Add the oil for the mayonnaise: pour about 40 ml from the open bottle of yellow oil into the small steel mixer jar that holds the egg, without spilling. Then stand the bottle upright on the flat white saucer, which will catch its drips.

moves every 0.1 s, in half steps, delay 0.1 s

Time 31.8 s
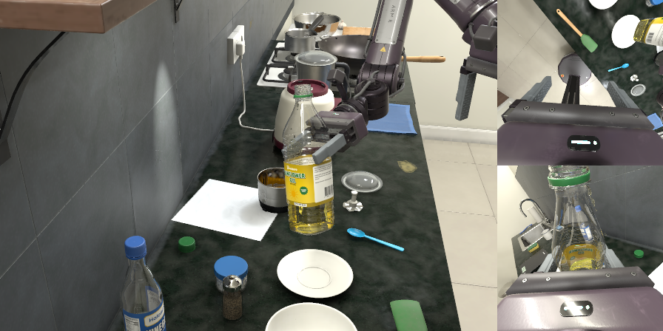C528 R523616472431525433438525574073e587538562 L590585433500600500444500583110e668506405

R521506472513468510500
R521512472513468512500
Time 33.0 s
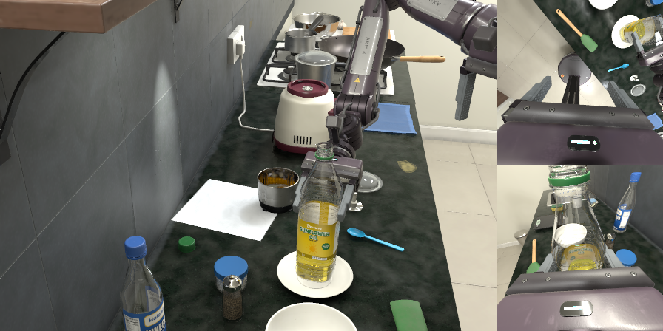C528 R531640460466533412407500536073e576558562 L590585433500600500444500583110e668506404

R504514500
R503508501
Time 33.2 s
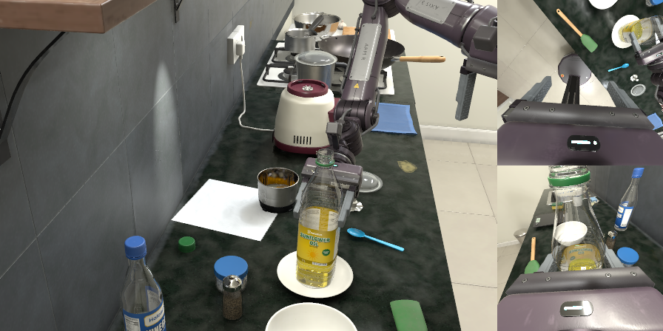C528 R531642460466533412407500536073e576559563 L590585433500600500444500583110e668506404

hold
hold
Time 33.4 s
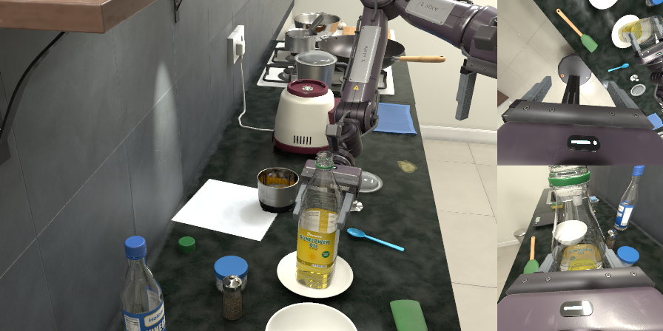C528 R531643460466533412407500536073e576561563 L590585433500600500444500583110e668506404

hold
hold
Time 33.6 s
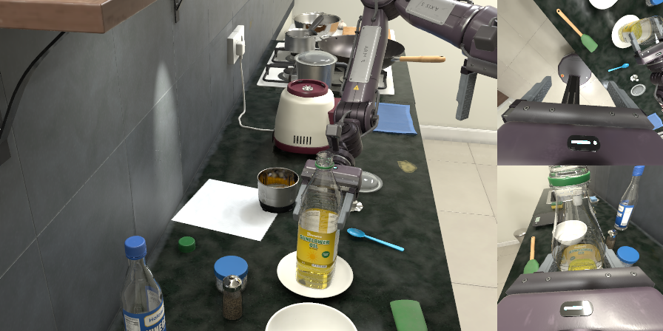C528 R531643460466533412407500536073e576561563 L590585433500600500444500583110e668506404

hold
hold
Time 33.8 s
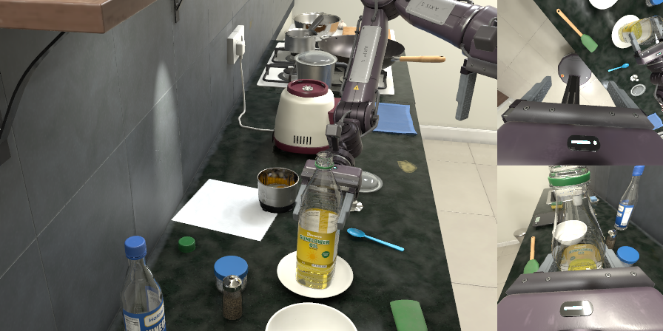C528 R531643460466533412407500536073e576561563 L590585433500600500444500583110e668506405

hold
R504500500504500500537
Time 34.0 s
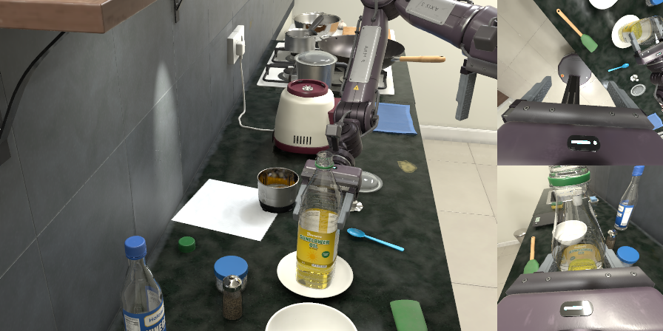C528 R531643460466533412407500536073e576561563 L590585433500600500444500583110e668506405

hold
R503500501500500500500
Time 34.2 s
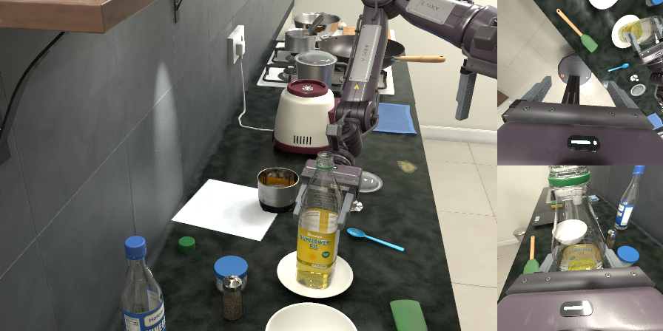C528 R531643459466534413407500536073e576560563 L590585433500600500444500583110e668506405

hold
hold
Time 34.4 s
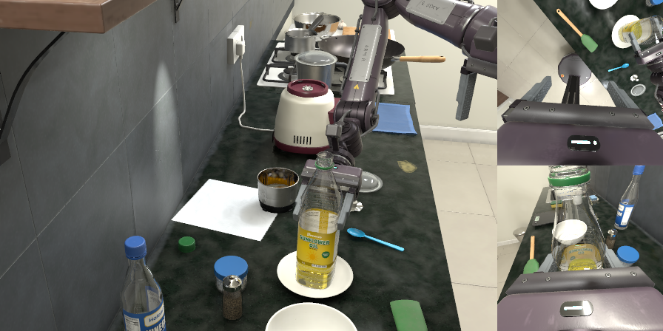C528 R531643460466534412407500536076e576561563 L590585433500600500444500583110e668506405

hold
R504496499
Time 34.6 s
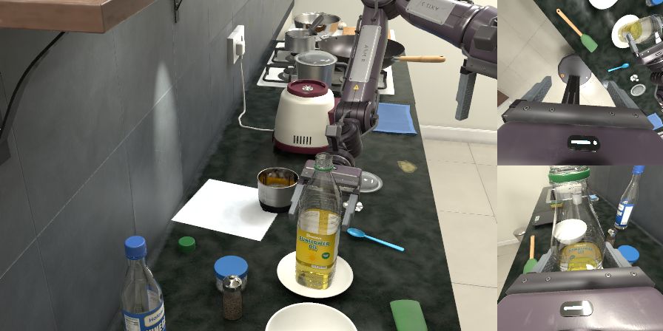C528 R531643460466534412407500536097e576561563 L590585433500600500444500583110e668506405

hold
hold
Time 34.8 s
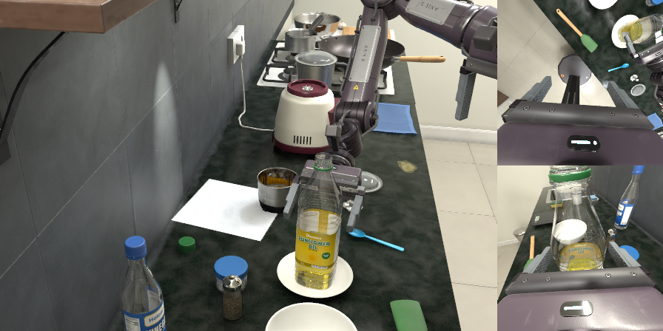C528 R531643460466534412407500536110e576561563 L590585433501600500444500583110e668506405

hold
hold
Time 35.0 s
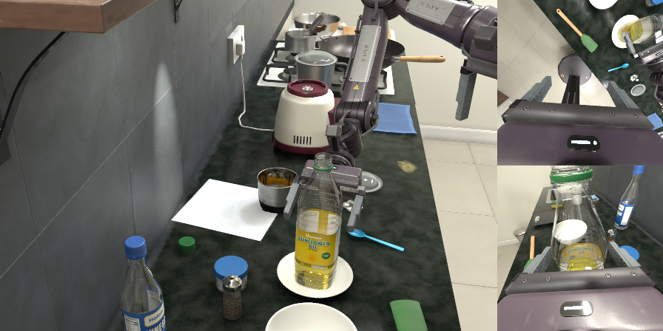C528 R531643460466534412407500536110e576561563 L590585433500600500444500583110e668506404

hold
hold
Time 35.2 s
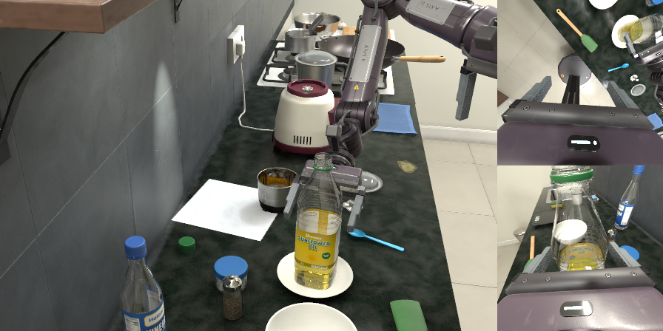C528 R531643460466534412407500536110e576561563 L590585433500600500444500583110e668506405

R507494508
R512490519
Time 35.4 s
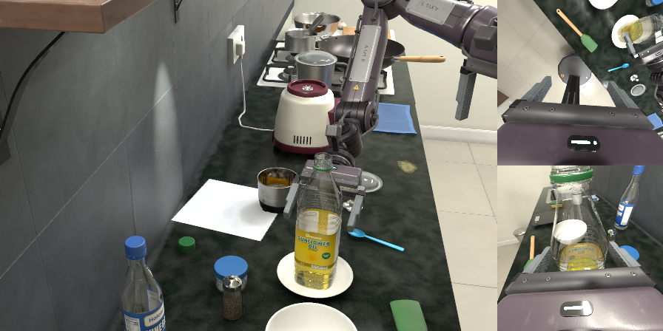C528 R531643460466534412407500536110e576561563 L590585433500600500444500583110e668506405

R517482532
R523474547
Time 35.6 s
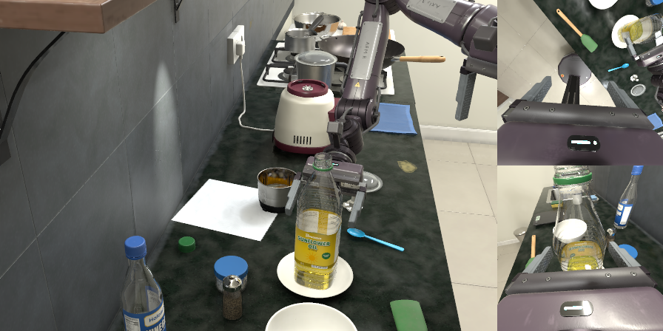C528 R532642463466534412407500536110e576558563 L590585433500600500444500583110e668506405

R528462562
R529452570e521420472
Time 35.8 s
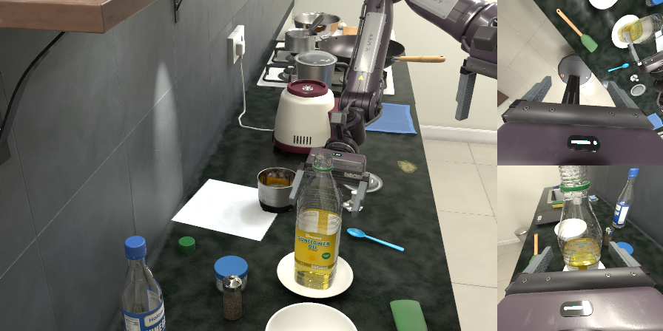C528 R535639469466534412407500536110e577551561 L590585433501600500444500583110e668506404

R529446568e527422470
R528440562e535430474
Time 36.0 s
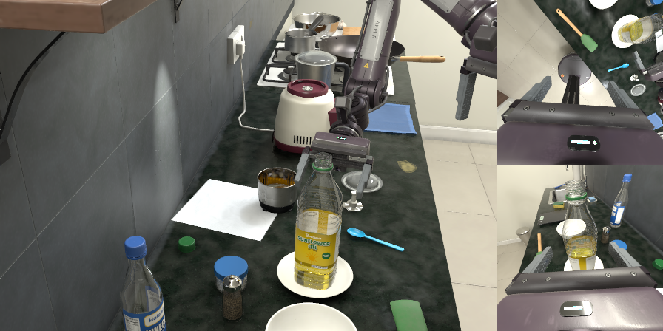C528 R538633477466534413407500536110e580542558 L590585433501600500444500583110e668506404

R523440549e536440477
R518448536e531452481
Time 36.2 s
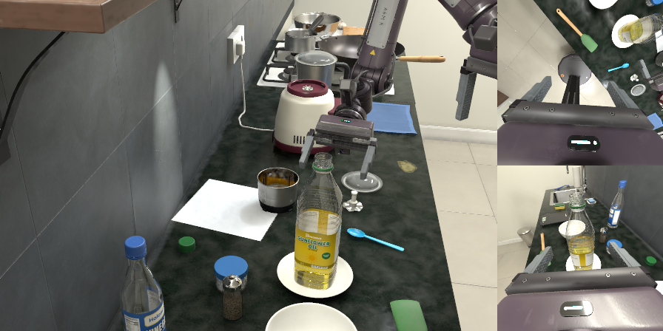C528 R541625485466534413407500537110e586530553 L590585433501600500444500583110e668506405

R513462523
R509474512
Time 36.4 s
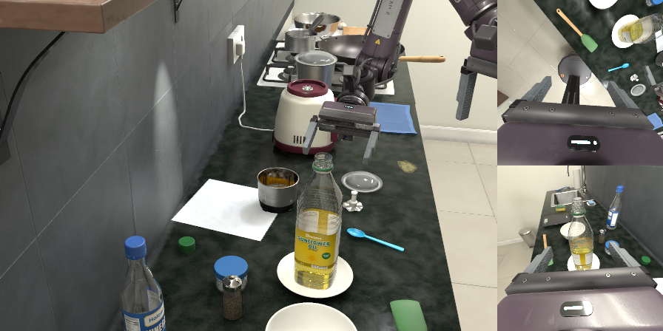C528 R542621488466534413407500536110e589526551 L591585433500600500444500583110e668506405

hold
hold
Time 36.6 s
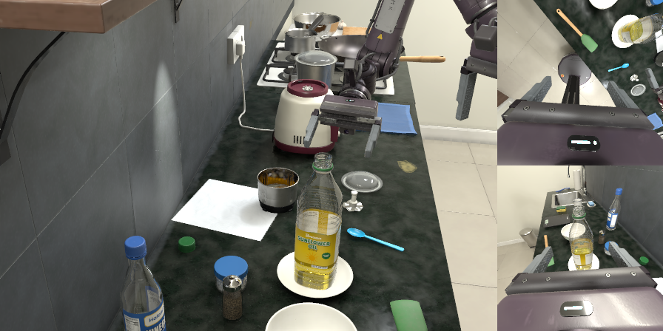C528 R542619488466534412407500536110e590525551 L590585433500600500444500583110e668506405

R504498499
hold
